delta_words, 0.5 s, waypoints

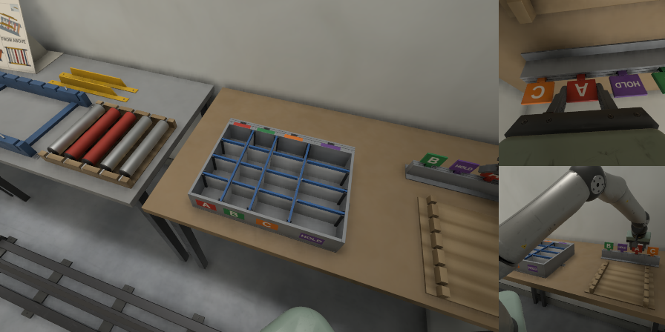R 699 557 393, 18 82 54, -94 0 33, 53. Base. Camera 635, 0 80 60, 100 0 0

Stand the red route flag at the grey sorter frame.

R left 20 up 80 away 10 tipaway 0 close 9 B500500500
